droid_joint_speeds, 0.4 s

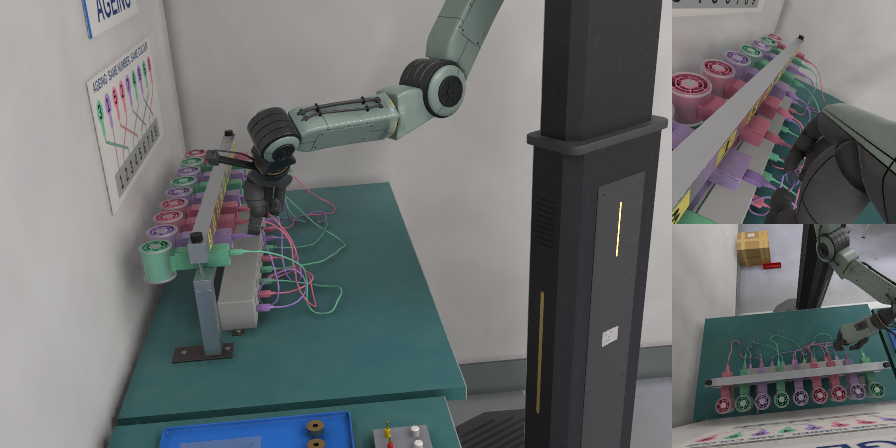R joints -92 29 65 -40 -105 121, 205 562 189, 14 16 -98, 85 -53 4, 12, tips 22 34 129, 23 78 130, 8 52 89, -14 49 80. Torso joints 841. Base. Camera -986 1089 713, 80 -47 -38, -53 -84 -7

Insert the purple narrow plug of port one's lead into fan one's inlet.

[-0.17, -0.50, 0.89, -0.11, -0.16, -0.46, 0.90, 0.000, 0.000, 0.000, 0.000, 0.000, 0.000, 0.000, 0.000, 0.000, 0.000, 0.000, 0.000, 0.000, 0.000, 0.000, 0.000]
